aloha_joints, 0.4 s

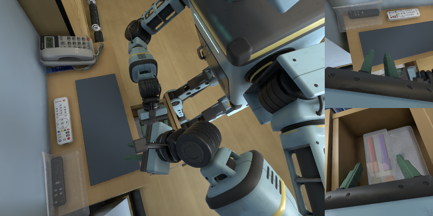R joints 75 11 -82 104 -133 53 -4, 349 162 55, 1 69 -72, 100 -1 1, 82. L joints 114 76 -82 141 -120 62 47, 468 245 267, 59 -27 -76, -42 -91 0, 25. Torso joints 325. Base. Camera 478 340 721, -26 -39 -88, -94 32 14
[1.983, 1.318, -1.424, 2.459, -2.096, 1.082, 0.827, 0.23, 1.311, 0.193, -1.433, 1.808, -2.328, 0.933, -0.076, 0.75, 0.325, 0.000, 0.000, 0.000]

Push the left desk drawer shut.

[1.985, 1.318, -1.422, 2.459, -2.094, 1.083, 0.826, 0.23, 1.425, 0.179, -1.358, 1.958, -2.258, 1.097, 0.053, 0.75, 0.324, 0.000, 0.000, 0.000]
